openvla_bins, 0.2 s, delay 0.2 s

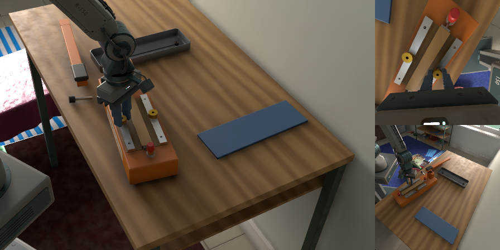R -161 -17 1226, -3 74 67, -56 54 -63, 22. Base. Camera 909, 4 -74 -68

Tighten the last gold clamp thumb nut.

128 128 128 125 195 190 0 128 128 128
